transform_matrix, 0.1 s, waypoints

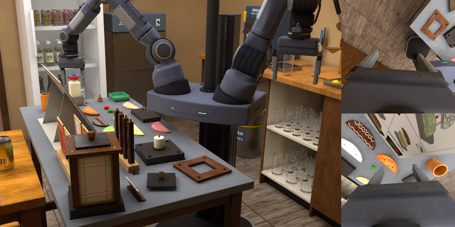R 154 -629 164, 1 4 -100, 38 -92 -3, 79. L 320 420 338, 0 0 -100, 0 -100 0, 110. Base. Camera 1488 630 584, -84 -46 -31, -48 88 1
right matrix: 0.923 0.385 0.006 0.154 0.384 -0.923 0.037 -0.629 0.019 -0.032 -0.999 0.164; gripper: 0.079
left matrix: 1.000 0.000 -0.002 0.320 0.000 -1.000 0.000 0.420 -0.002 0.000 -1.000 0.338; gripper: 0.110
base: 0.000 0.000 0.000

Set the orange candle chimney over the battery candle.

right matrix: 0.945 0.328 0.005 0.162 0.327 -0.945 0.019 -0.728 0.011 -0.017 -1.000 0.134
left matrix: 1.000 0.000 -0.001 0.320 0.000 -1.000 0.000 0.421 -0.001 0.000 -1.000 0.338
base: 0.000 0.000 0.001
